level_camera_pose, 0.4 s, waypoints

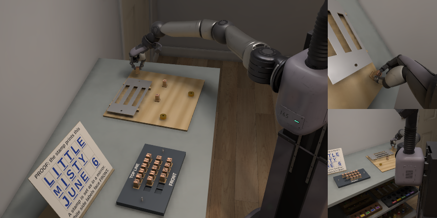R -118 875 1458, 0 100 0, -100 0 -1, 3, tips 13 27 104, 13 50 105, 5 37 58, -8 34 52. Base. Camera 935, 0 61 80, 100 0 0
R471719614500600500400500499003t500500500i500500500m500500500r500500500 B500500500

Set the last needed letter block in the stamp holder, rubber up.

R461714589500600500400500499000t502513496i502489496m500500496r500500497
